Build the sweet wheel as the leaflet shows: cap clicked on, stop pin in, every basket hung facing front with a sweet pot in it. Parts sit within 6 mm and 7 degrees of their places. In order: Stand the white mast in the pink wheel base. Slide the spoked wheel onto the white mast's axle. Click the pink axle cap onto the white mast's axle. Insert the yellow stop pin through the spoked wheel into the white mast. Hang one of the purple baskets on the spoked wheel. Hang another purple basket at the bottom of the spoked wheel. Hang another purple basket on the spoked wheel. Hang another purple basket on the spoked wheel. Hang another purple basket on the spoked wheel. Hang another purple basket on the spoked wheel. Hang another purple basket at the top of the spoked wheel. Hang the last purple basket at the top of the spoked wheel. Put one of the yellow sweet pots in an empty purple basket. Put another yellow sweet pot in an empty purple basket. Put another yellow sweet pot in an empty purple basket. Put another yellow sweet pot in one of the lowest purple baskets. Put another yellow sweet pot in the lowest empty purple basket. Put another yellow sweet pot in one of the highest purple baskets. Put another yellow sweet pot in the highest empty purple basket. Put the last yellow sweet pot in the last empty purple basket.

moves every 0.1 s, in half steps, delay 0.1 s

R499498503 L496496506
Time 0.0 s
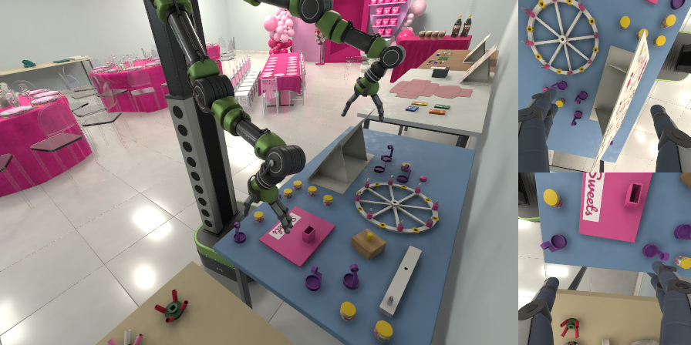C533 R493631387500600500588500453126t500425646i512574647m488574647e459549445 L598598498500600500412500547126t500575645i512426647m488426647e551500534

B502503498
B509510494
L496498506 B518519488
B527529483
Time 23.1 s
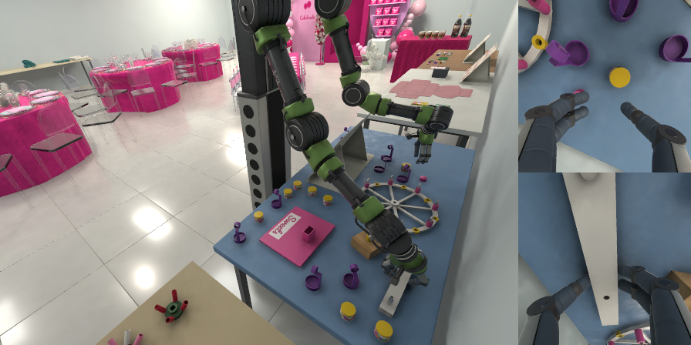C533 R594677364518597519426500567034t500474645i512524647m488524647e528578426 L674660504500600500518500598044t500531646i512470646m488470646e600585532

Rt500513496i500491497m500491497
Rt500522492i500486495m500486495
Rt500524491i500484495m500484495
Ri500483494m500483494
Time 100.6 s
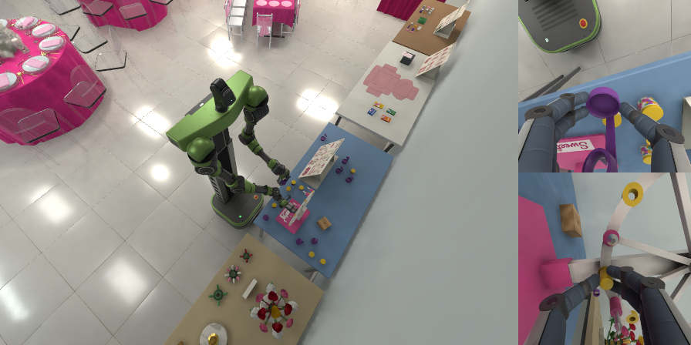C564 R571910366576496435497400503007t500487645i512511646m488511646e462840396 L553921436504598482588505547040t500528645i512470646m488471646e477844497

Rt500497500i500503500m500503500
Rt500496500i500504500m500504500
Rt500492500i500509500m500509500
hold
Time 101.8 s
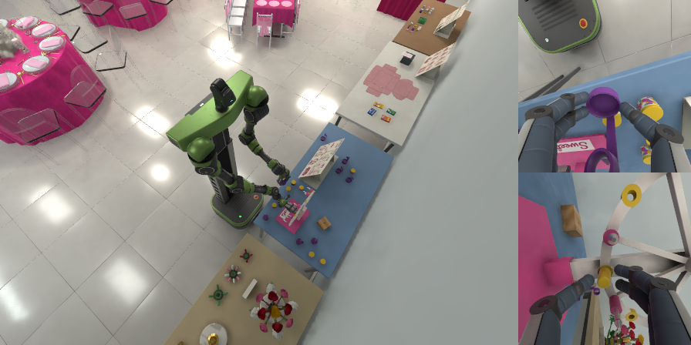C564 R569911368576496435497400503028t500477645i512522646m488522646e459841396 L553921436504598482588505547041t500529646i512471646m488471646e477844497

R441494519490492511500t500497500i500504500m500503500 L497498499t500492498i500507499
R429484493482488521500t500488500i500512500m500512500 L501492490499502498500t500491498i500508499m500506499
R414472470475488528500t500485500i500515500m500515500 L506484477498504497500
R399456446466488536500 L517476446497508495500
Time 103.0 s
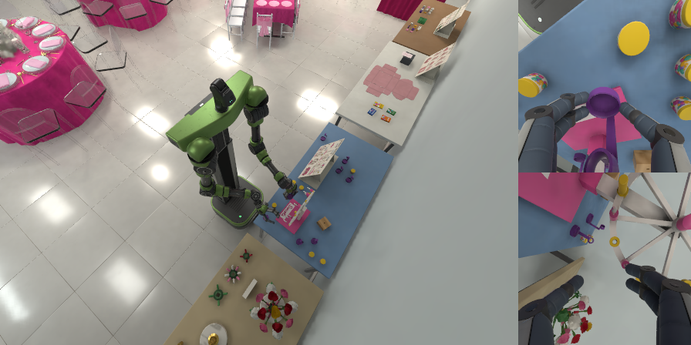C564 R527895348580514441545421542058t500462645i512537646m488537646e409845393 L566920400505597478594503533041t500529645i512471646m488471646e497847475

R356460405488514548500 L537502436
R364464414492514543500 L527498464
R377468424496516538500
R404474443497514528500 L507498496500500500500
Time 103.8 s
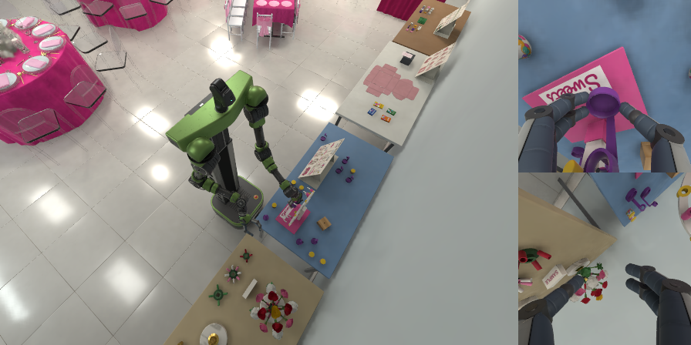C564 R492887325563537432575448541059t500462645i512537646m488537646e394840408 L573921386502598479595504531041t500529645i512471646m488471646e507844461

hold
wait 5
R499500503
hold
hold
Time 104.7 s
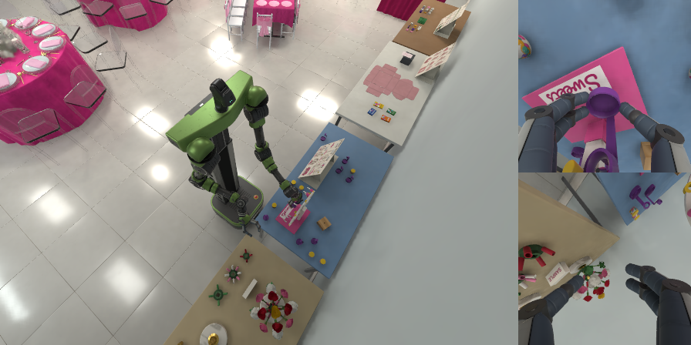C564 R491886324562538431576449540059t500462645i512537646m488537646e394840408 L573921386502598479595504531041t500529645i512471646m488471646e507844461

hold
L500500496502500499500
L498502489503500501500
L501504483504500500500
L504504481504500500500
L507504481
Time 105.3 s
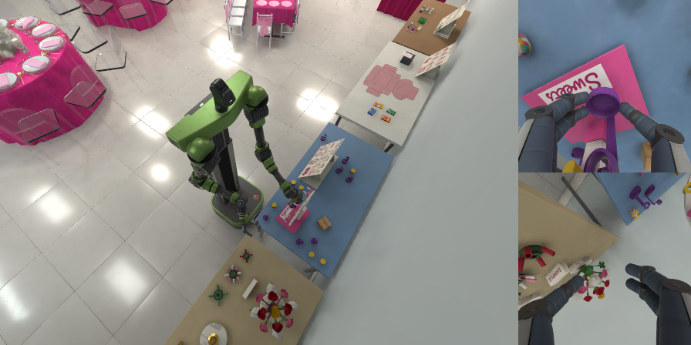C564 R491886325562538431576449540059t500462645i512537646m488537646e394840408 L573922385502598481595504531041t500529645i512471646m488471646e508844459

L511500484
L513500487
L514500489498500497500
L514500489495500496500
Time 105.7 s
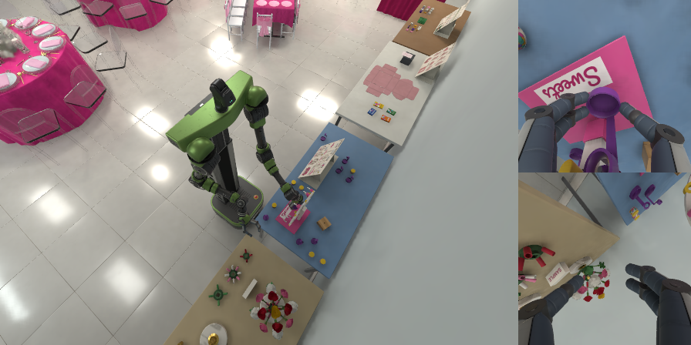C564 R491886324562538431576449540059t500462645i512537646m488537646e394840408 L575922382503598482595503531041t500529645i512471646m488471646e510843456

L512502490493500493500
L512502490493500493500
L512502492493500493500
hold
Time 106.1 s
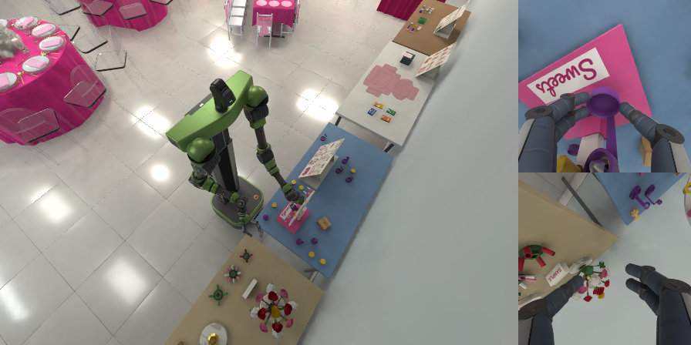C564 R491886324562538431576449540059t500462645i512537646m488537646e394840408 L577923380505598479595501531041t500529645i512471646m488471646e511842454

hold
hold
hold
Lt500494499i500506499m500505499
Lt500498500i500502500m500502500
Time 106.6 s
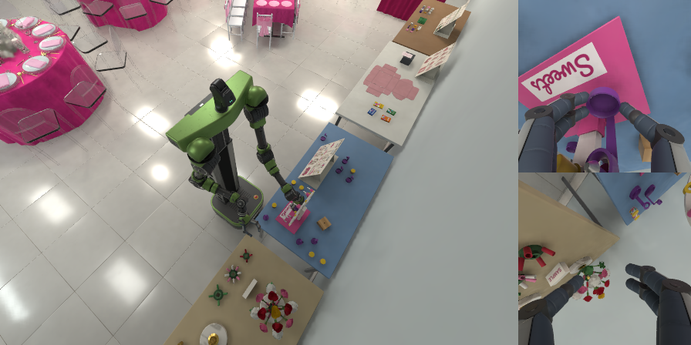C564 R491886324562538431576449540059t500462645i512537646m488537646e394840408 L578923379507597477595500531041t500529645i512471646m488471646e511842454

Lt500501500i500499500m500499500
Lt500502500i500498500m500498500
Lt500503500i500497500m500496500
Lt500504500i500496500m500496500
Lt500506500i500495500m500495500
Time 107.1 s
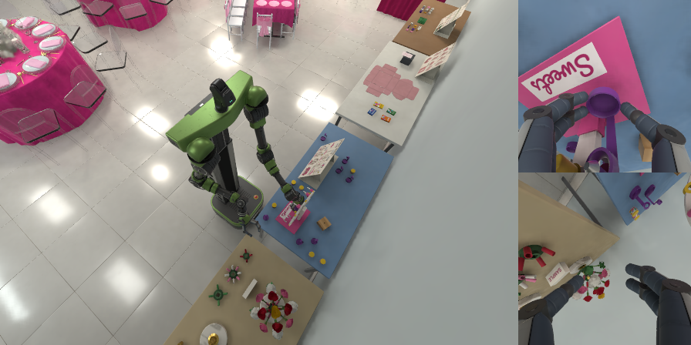C564 R491886324562538431576449540059t500462645i512537646m488537646e394840408 L578923379507597477595500531045t500531646i512469646m488469647e511842455

Lm500496500
hold
hold
Lt500501500
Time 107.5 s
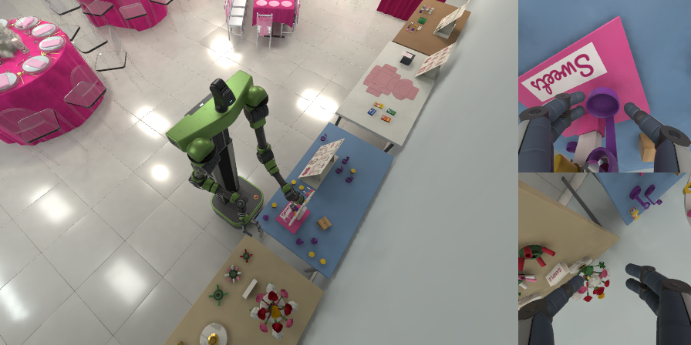C564 R491886324562538431576449540059t500462645i512537646m488537646e394840408 L578923379507597477595500531055t500537646i512464646m488464647e511842455

L496498512
L492496524
L486496540
R499498503 L483494554
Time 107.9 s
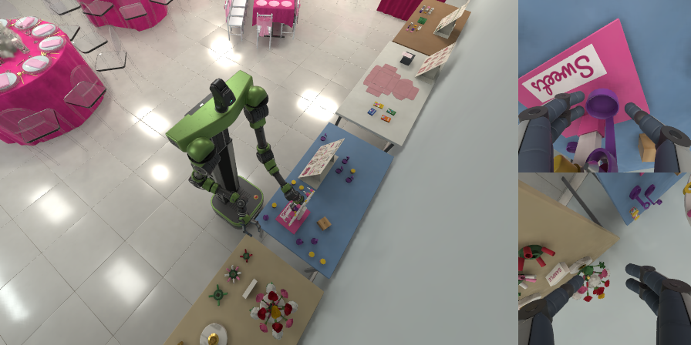C564 R491886324562538431576449540059t500462645i512537646m488537646e394840408 L578923380507597477595500531056t500537646i512464646m488464647e510843456

L478494566498498501500
L477492579498496504500
L482488597495492510500
L489484616494488516500t500501500i500499500m500498500
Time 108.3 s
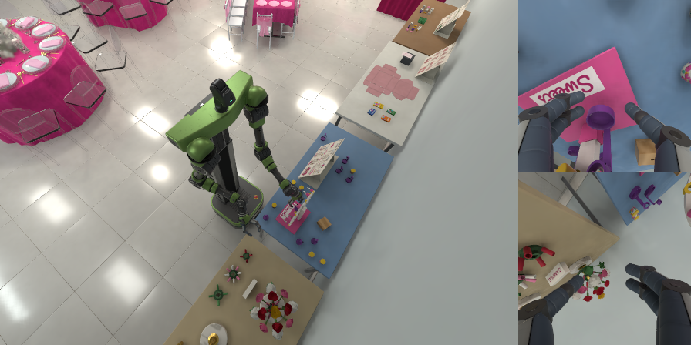C564 R491886325562538431576449540059t500462645i512537646m488537646e394840408 L575922389507597477595501531056t500537646i512464646m488464647e505845464

L499478639493484519500
L504474657496480519500m500499500
L510472670499478517500
L512470673500478514500
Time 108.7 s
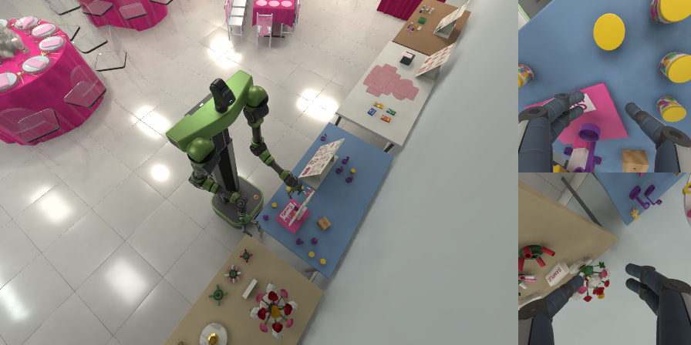C564 R491886325562538431576449540059t500462645i512537646m488537646e394840408 L574919409500597474592510538058t500538646i512463646m488463646e498847476

L517470674502480511500
L525472675502482506500
L540476669502486499500
L554480665502492492500
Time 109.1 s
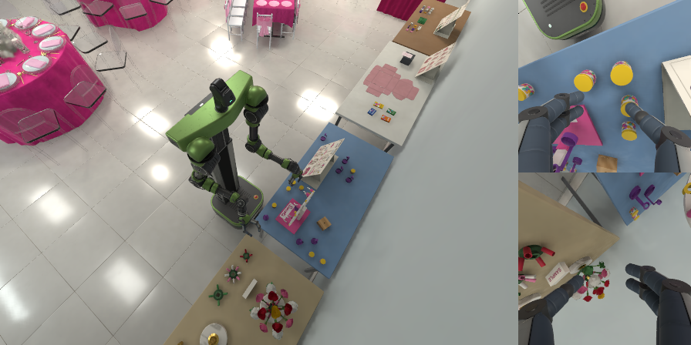C564 R491886325562538431576449540059t500462645i512537646m488537646e394840408 L577915435496596474586516548058t500538646i512463646m488463646e489847482

L565486649503498486500
L567490630504502483500
L557494599504504483500
L543496570503502486500
